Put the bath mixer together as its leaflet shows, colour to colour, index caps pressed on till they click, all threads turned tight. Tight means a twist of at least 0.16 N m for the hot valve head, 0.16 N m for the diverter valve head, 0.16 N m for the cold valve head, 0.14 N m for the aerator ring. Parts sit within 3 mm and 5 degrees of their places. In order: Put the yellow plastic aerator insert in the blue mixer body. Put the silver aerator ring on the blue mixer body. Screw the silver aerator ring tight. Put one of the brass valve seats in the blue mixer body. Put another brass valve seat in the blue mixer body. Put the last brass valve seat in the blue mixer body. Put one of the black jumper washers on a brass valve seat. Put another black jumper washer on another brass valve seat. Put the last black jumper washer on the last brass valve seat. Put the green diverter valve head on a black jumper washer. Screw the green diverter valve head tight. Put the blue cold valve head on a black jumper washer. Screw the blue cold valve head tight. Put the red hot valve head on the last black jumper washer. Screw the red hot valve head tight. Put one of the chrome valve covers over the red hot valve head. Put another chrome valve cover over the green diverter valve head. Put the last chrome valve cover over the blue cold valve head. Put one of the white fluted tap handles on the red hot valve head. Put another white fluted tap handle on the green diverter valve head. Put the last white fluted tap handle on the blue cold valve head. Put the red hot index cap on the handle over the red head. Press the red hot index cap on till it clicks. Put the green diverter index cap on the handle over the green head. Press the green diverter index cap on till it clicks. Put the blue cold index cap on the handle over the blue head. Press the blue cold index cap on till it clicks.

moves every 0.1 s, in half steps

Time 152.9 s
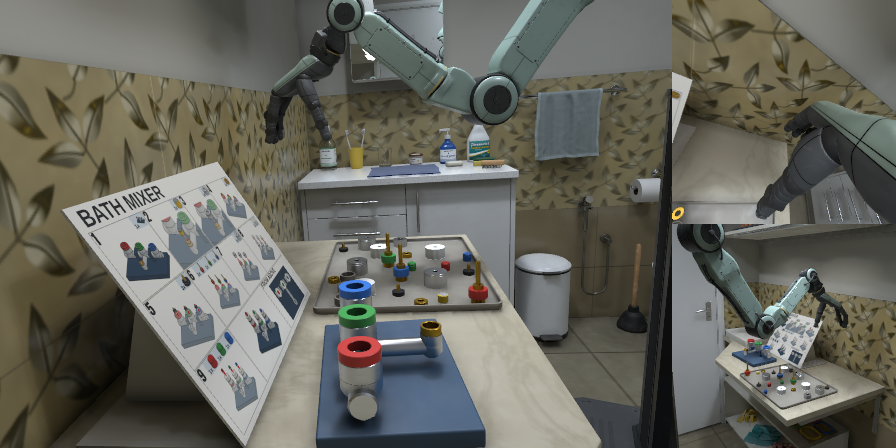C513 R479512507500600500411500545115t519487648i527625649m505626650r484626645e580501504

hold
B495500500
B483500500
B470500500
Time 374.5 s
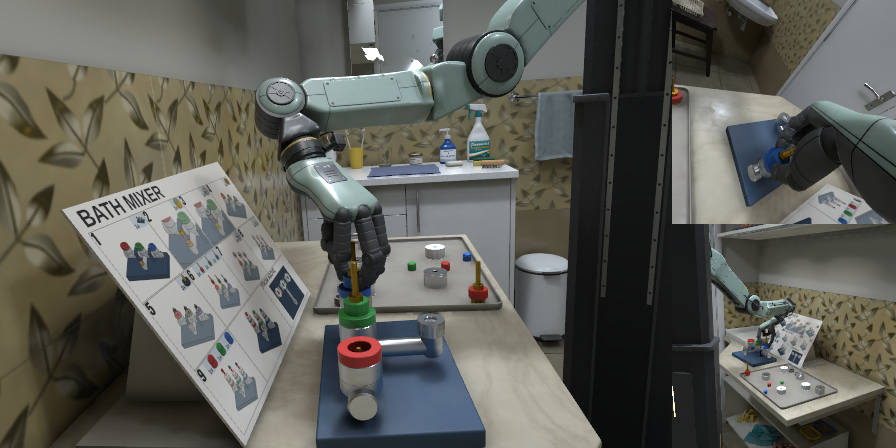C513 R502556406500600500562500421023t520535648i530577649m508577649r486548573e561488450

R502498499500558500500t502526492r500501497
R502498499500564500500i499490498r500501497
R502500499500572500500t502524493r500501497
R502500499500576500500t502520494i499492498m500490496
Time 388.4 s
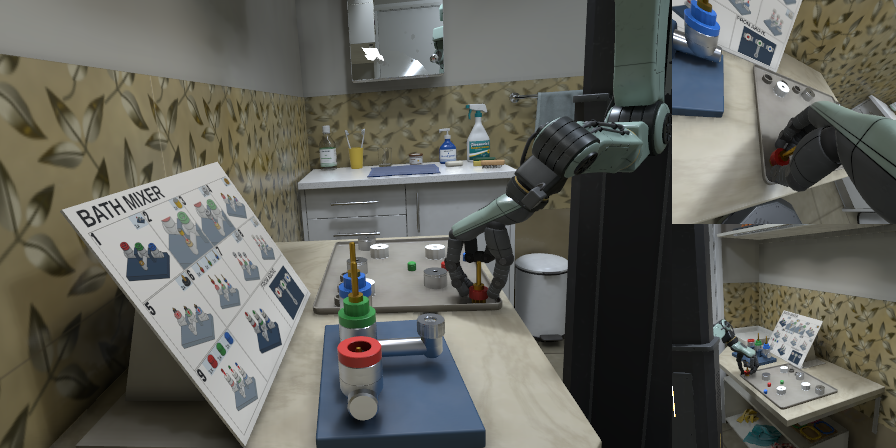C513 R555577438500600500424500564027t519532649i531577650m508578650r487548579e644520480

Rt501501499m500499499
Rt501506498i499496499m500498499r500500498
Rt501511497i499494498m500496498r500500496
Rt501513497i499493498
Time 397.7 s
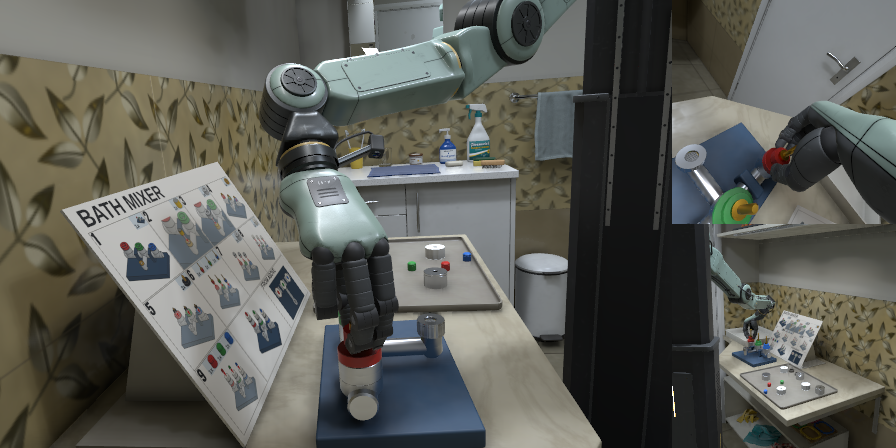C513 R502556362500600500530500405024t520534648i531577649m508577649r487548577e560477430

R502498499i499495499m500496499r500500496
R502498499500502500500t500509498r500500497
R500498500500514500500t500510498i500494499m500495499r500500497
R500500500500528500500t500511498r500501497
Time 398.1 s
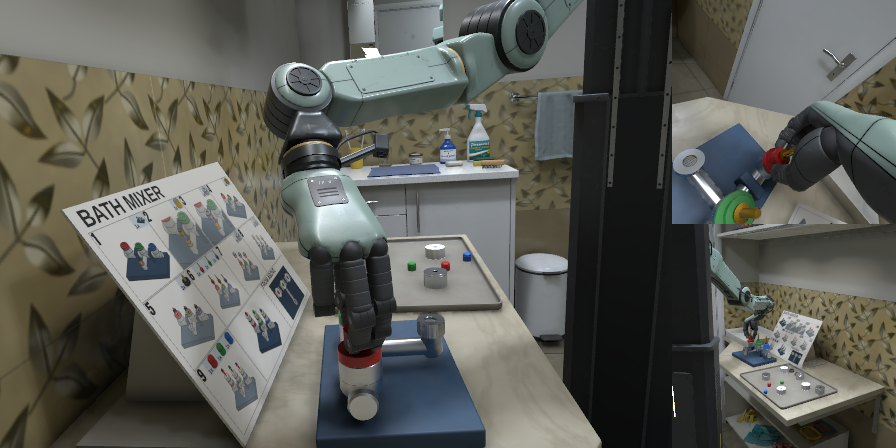C513 R502555362500600500525500403024t519534648i531577650m508577650r487548573e562480431

R503498501501536502500m500494498r500501497
R503498501500538500500t502511497i499494498r500501497
R500500500500536500500
R500500500500542500500t503509498i499496499m500495498r500501498
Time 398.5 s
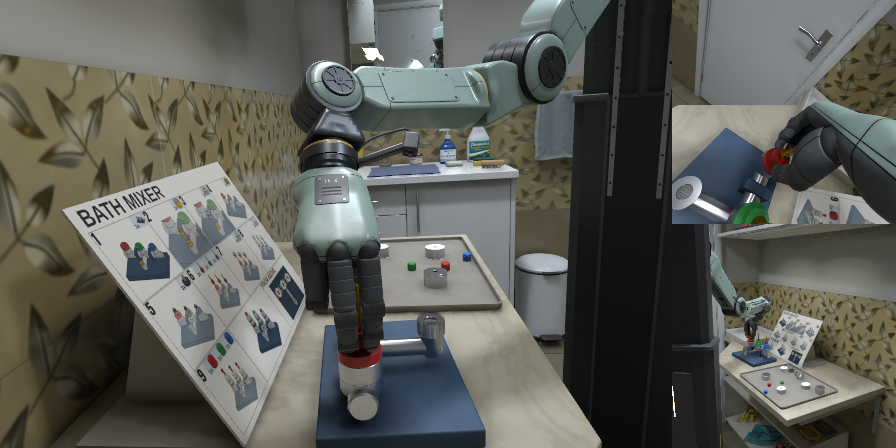C513 R502555362500600500498500400023t518534648i531576650m508577650r487550569e572491435

R501500502500554500500t503508498
R503500501501562502500t503509498r500502499
R502500499501562502500
R502500499500560500500
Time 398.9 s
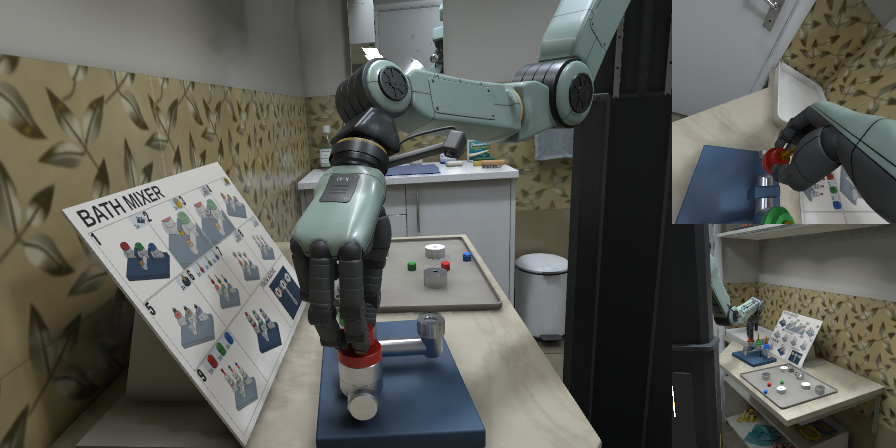C513 R502555362501600500450500413024t519534648i531576650m509577650r487552568e583501438

R502500499500560500500
R502500499501560502500
R502500499501558502500
R502500499503558501500
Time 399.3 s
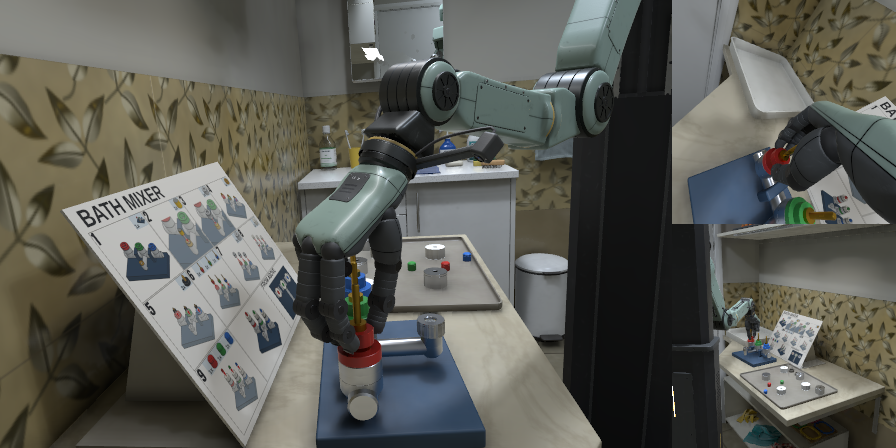C513 R502555362500600499417500445024t519534648i531577650m509577650r487552568e591505437

R502500499503558501500
R502500499502558499500
R502500499502560499500
R502500499503562501500
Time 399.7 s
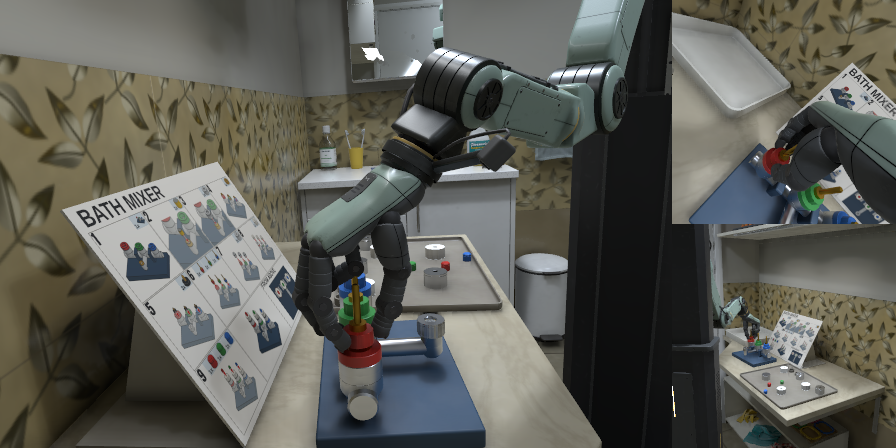C513 R502556362500600499401500487024t519534648i531577650m509577650r487552568e593504432

R502500499503564501500
R502500499502566499500
R501500497502568499500
R501500497502562499500
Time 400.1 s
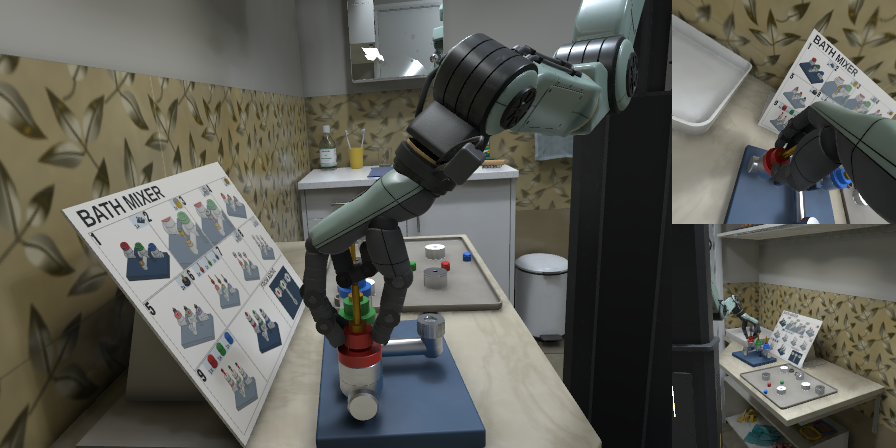C513 R502556362500600499407500537023t519534648i531577650m509577650r487552568e590496421

R500500500502548499500
R502500499502538499500
R501500497502536499500
R499500498501536497500
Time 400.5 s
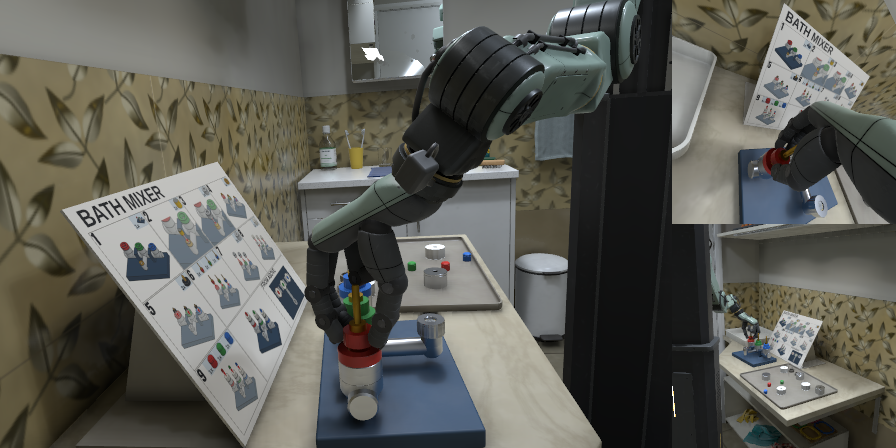C513 R502556362499600499421500561023t519534648i531576650m509577650r487552568e584486412

R500500500501534497500t502507499m499496499
R500500500502522499500t501502500i500499500m500499500
Rt501500500i500501500m500501500
R502500499501488497500t500499500
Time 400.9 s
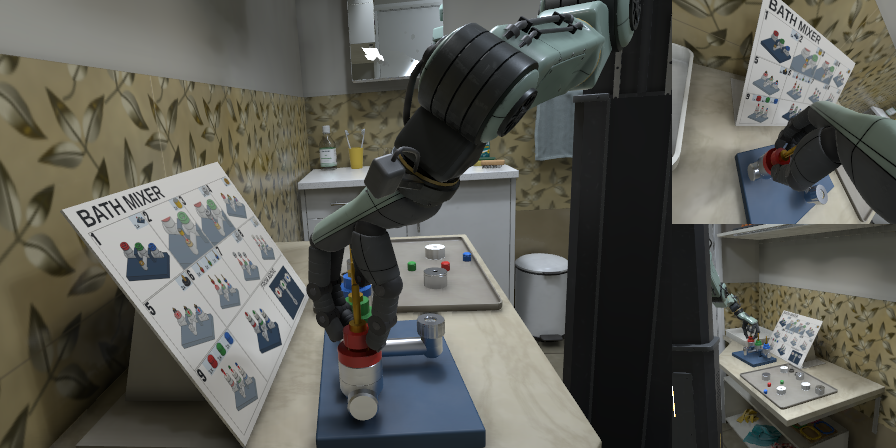C513 R502555362499600500431500572026t519533648i531578650m508578650r487552568e580477407

R502500499501472497500i500501500m500501500
R501500502500466500500t500499500i500501500m500501500
R500500500500466500500t500497500i500503500m500503500
R500500500500466500500t500496500i500504500m501504500
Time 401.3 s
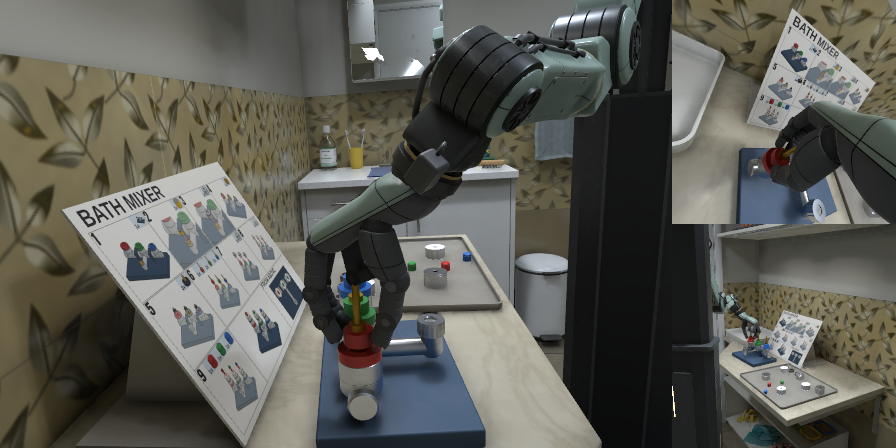C513 R502555362500600500415500552031t519531648i531580650m508581650r487552568e585488414

R501500502500464500500
R501502502500450500500t500499500i500503500m500502500r500498504
R500502500498436501500r500499506
R501500502498432501500i499501500r500499506
